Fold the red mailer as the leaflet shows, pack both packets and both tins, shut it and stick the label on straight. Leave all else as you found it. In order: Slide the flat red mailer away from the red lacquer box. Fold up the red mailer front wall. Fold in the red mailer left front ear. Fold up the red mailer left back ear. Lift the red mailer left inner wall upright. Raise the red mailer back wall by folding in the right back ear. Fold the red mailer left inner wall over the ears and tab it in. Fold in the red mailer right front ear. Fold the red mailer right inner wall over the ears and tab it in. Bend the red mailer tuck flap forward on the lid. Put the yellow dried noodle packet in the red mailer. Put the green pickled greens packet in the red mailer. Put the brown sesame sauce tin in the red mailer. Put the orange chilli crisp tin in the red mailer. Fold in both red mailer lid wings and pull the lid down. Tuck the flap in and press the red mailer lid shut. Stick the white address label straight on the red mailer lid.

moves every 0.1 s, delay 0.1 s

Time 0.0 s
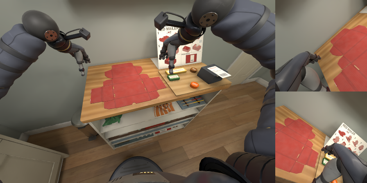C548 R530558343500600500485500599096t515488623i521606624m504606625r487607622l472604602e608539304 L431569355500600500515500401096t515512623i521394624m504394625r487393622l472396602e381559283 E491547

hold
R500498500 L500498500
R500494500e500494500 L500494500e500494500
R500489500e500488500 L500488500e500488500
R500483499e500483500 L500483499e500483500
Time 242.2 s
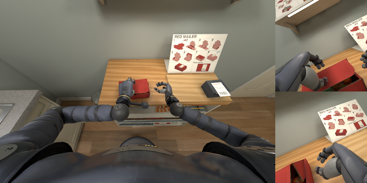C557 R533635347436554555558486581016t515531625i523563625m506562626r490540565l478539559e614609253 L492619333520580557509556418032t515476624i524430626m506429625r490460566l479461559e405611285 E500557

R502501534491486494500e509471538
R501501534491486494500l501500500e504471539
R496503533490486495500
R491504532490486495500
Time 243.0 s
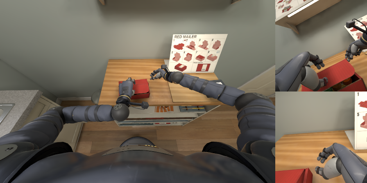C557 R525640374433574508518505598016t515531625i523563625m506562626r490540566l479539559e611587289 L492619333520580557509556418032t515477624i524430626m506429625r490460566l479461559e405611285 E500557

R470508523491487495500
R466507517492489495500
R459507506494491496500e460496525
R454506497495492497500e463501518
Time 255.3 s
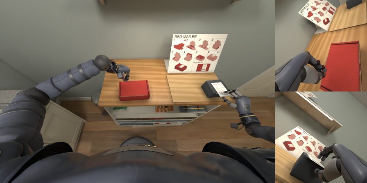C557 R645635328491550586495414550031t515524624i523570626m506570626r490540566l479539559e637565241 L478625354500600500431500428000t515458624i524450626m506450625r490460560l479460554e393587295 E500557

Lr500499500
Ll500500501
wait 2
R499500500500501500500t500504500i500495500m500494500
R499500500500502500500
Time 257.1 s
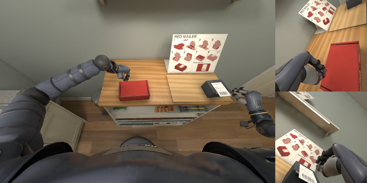C557 R644620326493550586496414550000t515539624i524551626m506550625r490540566l479539559e637548240 L478625354500600500431500428000t515459624i523450625m506450625r490459560l478459554e393587295 E500557

R467486504t500504498i500497499m500498499
R457492507t500509497i499495498m500496498r500500497l500500498
R452495509501500500500t500503498i499497499m500498499 Lt500497499
R450496510t500503499r500500497l500500497
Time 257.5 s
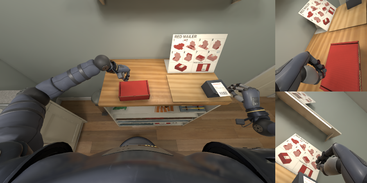C557 R630613328493550586496413550000t515541624i524550625m507550625r490540565l479539559e637541240 L478625354500600500431500428000t515458624i523450625m506450625r490459560l478459554e393587295 E500557

R449496510r500500497
R449497509501500500500t500504499r500501498l500501498
R450497509r500501498
R450497509
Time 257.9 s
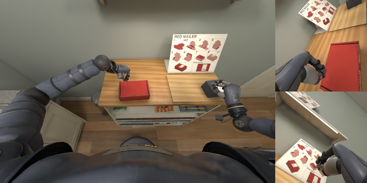C557 R608611332494549587496413548000t515541624i523550626m507550625r490541562l479540556e637546240 L478625354500600500431500428000t515458624i523450625m506450625r490459560l478459554e393587295 E500557

R449497509501499501500
R449498508
R449498507502500500500
R449499506
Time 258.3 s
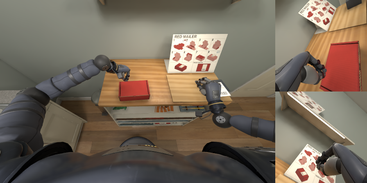C557 R585610336493548588497412548000t515541624i523550626m507550625r490541561l479540555e637559242 L478625354500600500431500428000t515458624i523450625m506450625r490459560l478459554e393587295 E500557

R450500505
R450501504502499500500
R449501503
R448502502502500500500
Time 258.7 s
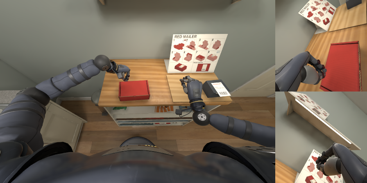C557 R563610338493545589497411545000t515541624i523550626m507550625r490541561l479540555e632582247 L478625354500600500431500428000t515458624i523450625m506450625r490459560l478459554e393587295 E500557

R448502502502500500500e468549518
R449503501503500500500e465545519
R449504500
R449504500502499500500
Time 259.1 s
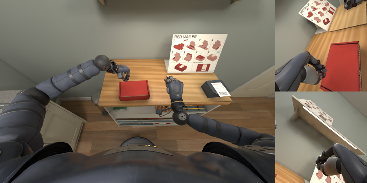C557 R540611339494542590497409542000t515541624i523550626m507550625r490541561l479540555e618604254 L478625354500600500431500428000t515458624i523450625m506450625r490459560l478459554e393587295 E500557

R449504500503499500500
R450505500
R454507499502500501500
R461511497e464517507
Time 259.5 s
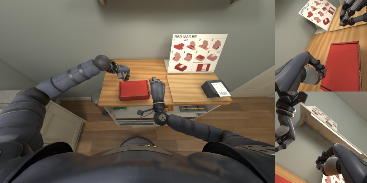C557 R517613339493539592497408539000t515541624i523550626m507550625r490541561l479540555e598620260 L478625354500600500431500428000t515458624i523450625m506450625r490459560l478459554e393587295 E500557

R469517494501499500500e473512504
R475520493
R479522492
R483521492
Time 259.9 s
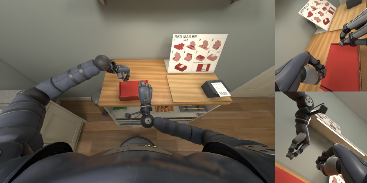C557 R502619337493537593497407537000t515541624i523550626m507550625r490541561l479540555e585627261 L478625354500600500431500428000t515458624i523450625m506450625r490459560l478459554e393587295 E500557

R490516495
R497510499
R501508500
R501507500
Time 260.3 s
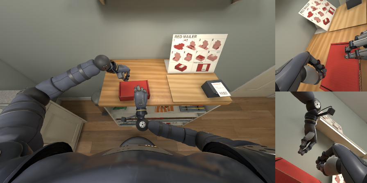C557 R497627335493537593497407537000t515541624i523550626m507550625r490541561l479540555e580629260 L479625354500600500431500428000t515458624i523450625m506450625r490459560l478459554e393587295 E500557

R500504500
R500501500
hold
hold
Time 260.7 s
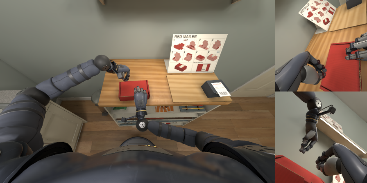C557 R497629335493537592497407537000t515541624i523550626m507550625r490541561l479540555e580629259 L478625354500600500431500428000t515458624i523450625m506450625r490459560l478459554e393587295 E500557

R510490499i500498499
R521481499t500499500i500503500m500504500r500500501l500499501e521492500
R530481499499500500500t500490501i501512501m500513501r500499503l500499503e529488499
R536484500t500484500i500514500m501516500r500498504l500499504e534485496
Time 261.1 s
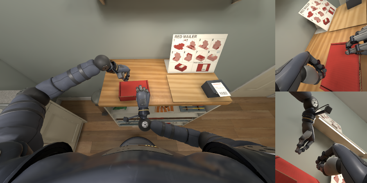C557 R502625335493538592497407537000t515541624i524550625m507551625r490541561l478540555e585628259 L479625354500600500431500428000t515458624i523450625m506450625r490459560l478459554e393587295 E500557

R542487500498500500500t500485500i500516500m500515500l501499503e539480493
R548490501497500500500r500500502l500500502e544474492
R550491501497501500500l500500501e545470491
R551491502498501500500r500501501
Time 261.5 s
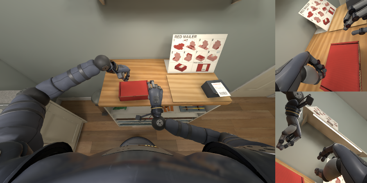C557 R520619335493541591497409541028t515525624i524568626m507568625r490539565l479539559e602619256 L478625354500600500431500428000t515458624i523450625m506450625r490459560l478459554e393587295 E500557

R550492502498500500500
R550492501497500499500
R550492499497501499500
R550493498497500500500
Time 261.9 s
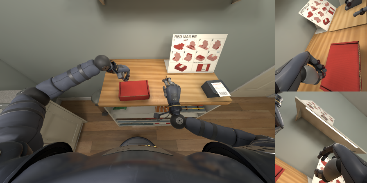C557 R543615336493545589496411544031t515524624i524569626m507570625r490540566l478539560e621601251 L478625354500600500431500428000t515458624i523450625m506450625r490459560l478459554e393587295 E500557

R550495497497500500500
R549496495
R549497494498501500500
R549498492497501500500
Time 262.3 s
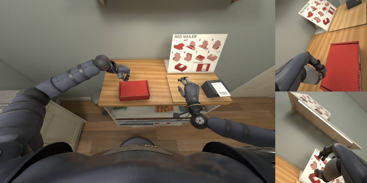C557 R565613334493548587496412548031t515524624i524569626m507570625r490540566l478539560e634578245 L478625354500600500431500428000t515458624i523450625m506450625r490459560l478459554e393587295 E500557

R548498491
R548500489498500499500
R549502487497500499500
R548502485
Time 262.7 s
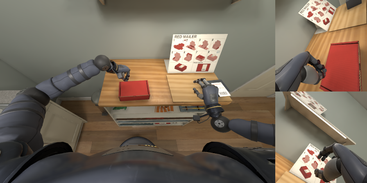C557 R587613330493551586496414551031t515524624i524569626m507570625r490540566l478539560e638555241 L478625354500600500431500428000t515458624i523450625m506450625r490459560l478459554e393587295 E500557

R547503484498501500500
R547504483498501500500
R548504482498500500500
R548504482498500500500
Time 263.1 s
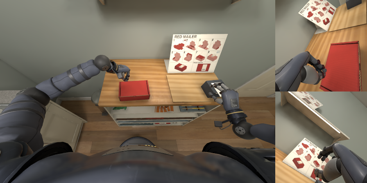C557 R608614323494554584496416554031t515524624i524569626m507570625r490540566l478539560e637540240 L478625354500600500431500428000t515458624i523450625m506450625r490459560l478459554e393587295 E500557

R547505482498500500500
R547505482498501500500
R547505483498501500500
R544506484498500499500
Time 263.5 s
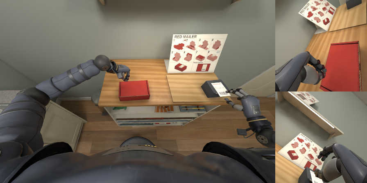C557 R629616315493557582496418556031t515524624i524569626m507570625r490540566l478539560e636535241 L478625354500600500431500428000t515458624i523450625m506450625r490459560l478459554e393587295 E500557

R535511488
R524518494499501500500
R512525499
R503527503
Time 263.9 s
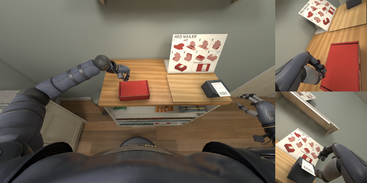C557 R645621310493558581496419558031t515524624i524569626m507570625r490540566l478539560e636540241 L478625354500600500431500428000t515458624i523450625m506450625r490459560l478459554e393587295 E500557

R500517503
hold
R499500500
hold
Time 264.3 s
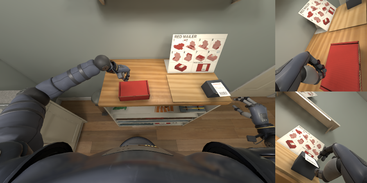C557 R646629310494559581496419558031t515524624i524569626m507570625r490540566l478539560e637547240 L478625354500600500431500428000t515458624i523450625m506450625r490459560l478459554e393587295 E500557

hold
hold
R500507507503499500500
R499514515505498500500
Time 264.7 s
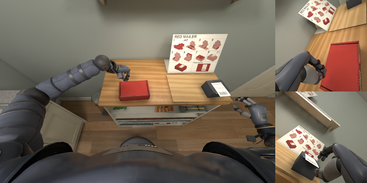C557 R646629310494559581496419558031t515524624i524569626m507570625r490540566l478539560e637547240 L478625354500600500431500428000t515458624i523450625m506450625r490459560l478459554e393587295 E500557

R498514518505499501500
R499510519505500501500
R498506519504500500500
R497503518503500500500
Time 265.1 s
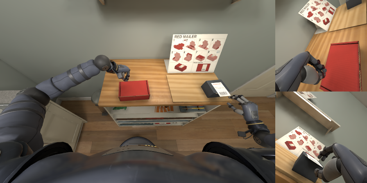C557 R645634318492552585496415552031t515524624i524569626m507570625r490540566l478539560e637559240 L478625354500600500431500428000t515458624i523450625m506450625r490459560l478459554e393587295 E500557

R498501515
R499501512
R499501511
R499501510
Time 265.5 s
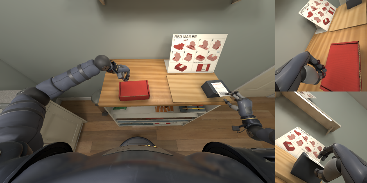C557 R645635325492550586496413550031t515524624i524569626m507570625r490540566l478539560e637564241 L478625354500600500431500428000t515458624i523450625m506450625r490459560l478459554e393587295 E500557

R500500506 Lm499500500
hold
hold
Rt500505500i500495500m500496500 Lm500501500
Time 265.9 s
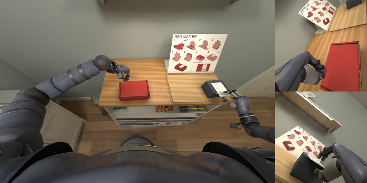C557 R645635328492550586496413550031t515524624i524569626m507570625r490540566l478539560e637565241 L478625354500600500431500428000t515458624i523450625m505450625r490459560l478459554e393587295 E500557

Ri500494500
Rt500505500i500494500m500496500
Rt500504500i500494500m500495500
Rt500504500i500494500
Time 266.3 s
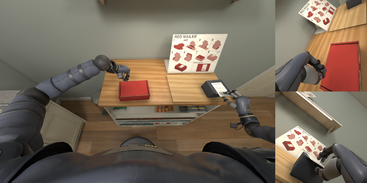C557 R645635328492550586496413550020t515529624i524563626m507565625r490540566l478539560e637565241 L478625354500600500431500428000t515458624i523450625m505450625r490459560l478459554e393587295 E500557

Rt500504500i500494499m500495500
Rt500504500i500493499m500495500
Rt500504500i500494500m500495500
Rt500504500m500495500 Lm501501499
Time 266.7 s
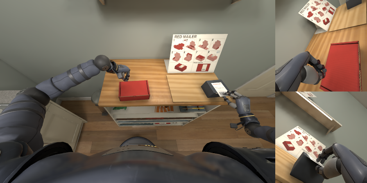C557 R645635328492550586496413550008t515534624i524555625m507559625r490540566l478539560e637565241 L478625354500600500431500428000t515458624i523450625m505450625r490459560l478459554e393587295 E500557

Rt500505500i500496500m500495500
Rt500505500i500499500m500495500
Rt500505500m500495500
Rt500504499i499498499m500499500
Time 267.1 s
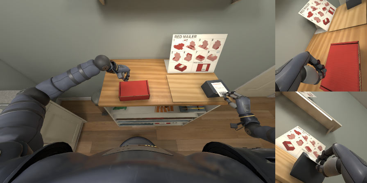C557 R645635328492550586496413550002t515537625i524554626m507554626r490540566l478539560e637565241 L478625354500600500431500428000t515458624i523450625m507450625r490459560l478459554e393587296 E500557

R499500501t500507497i499494498m499498498l501500499
Rt501513495i498492497m499495496r500500497l501500497
Rt502516494i498491497m499493496
Rr500500497l501500497
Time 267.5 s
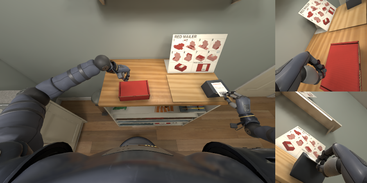C557 R645635328492550586496413550000t515538624i524552626m506553625r490540564l479539558e637565241 L478625354500600500431500428000t515458624i523450625m507450625r490459560l478459554e393587295 E500557

R500499500t501514495r500500497l501500497
R500497500
R500495500r500500497l500500498
R500494500r500500497l500500498
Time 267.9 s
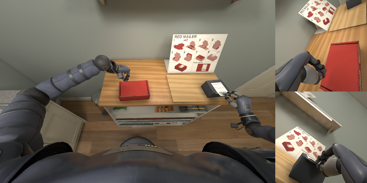C557 R645634328492550586496413550000t515540624i524552626m506552624r491540561l480539555e637564241 L478625354500600500431500428000t515458624i523450625m507450625r490459560l478459554e393587295 E500557

R500491500m500495498l500500498
R500488499
R500486499t501512496r499501498l500501499
R500485498
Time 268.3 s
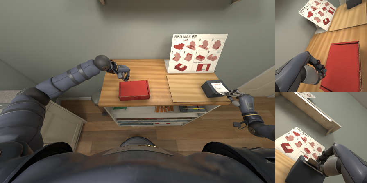C557 R644630328492550586496413550000t515541624i524551626m507552625r491540558l479539553e637560241 L478625354500600500431500428000t515458624i523450625m507450625r490459560l478459554e393587295 E500557

R500480497 Lm499501500
R501475495m499494497r500501499l500501499
R500471494
R500472493
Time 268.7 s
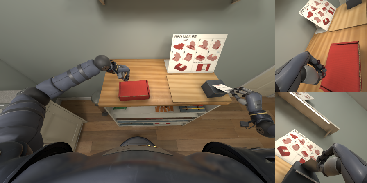C557 R645620326492550586496413550000t515541624i524551626m506552625r490541557l479541552e637551240 L478625354500600500431500428000t515458624i523450625m506450625r490459560l478459554e393587295 E500557

R500483495r500502499l500501499
Lm500502499
hold
hold
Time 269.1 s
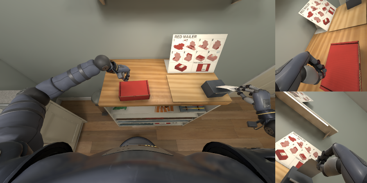C557 R645614325492550586496413550000t515541624i524551626m506552625r490543556l478542551e637543240 L478625354500600500431500428000t515458624i523450625m506450625r490459560l478459554e393587295 E500557

hold
hold
R478498504
R456497509501500500500 Lt501497499
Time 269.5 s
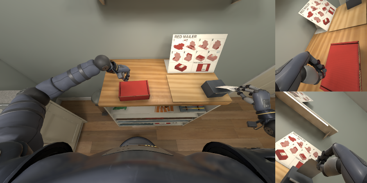C557 R644614325492550586495413550000t515541624i524551626m506552625r490543556l478542550e637543240 L478625354500600500431500428000t515458624i523450625m506450625r490459560l478459554e393587295 E500557

R448496510
R448495510
R449496510
R449497509501500500500
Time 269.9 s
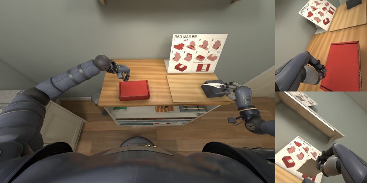C557 R621612329492549587496413549000t515541624i524551626m506552625r490543556l478542550e637542240 L478625354500600500431500428000t515458624i523450625m506450625r490459560l478459554e393587295 E500557

R449496509
R449496510
R449497509501500500500
R449497509
